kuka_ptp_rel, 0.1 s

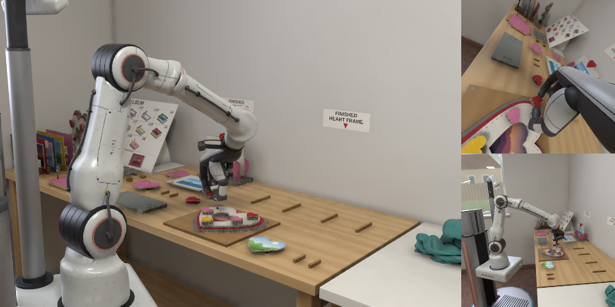R joints -20 7 112 28 66 -115, 476 298 829, 2 4 -100, -3 100 4, 17, tips 24 40 154, 25 92 156, 9 64 89, -14 61 80, -31 59 73. Torso joints 313. Base. Camera -134 -1130 1310, 41 89 -21, 91 -42 1

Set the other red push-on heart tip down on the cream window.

PTP_REL {A1 0.49, A2 2.46, A3 -2.74, A4 -2.60, A5 4.29, A6 -5.13}
GRIP(1.6)
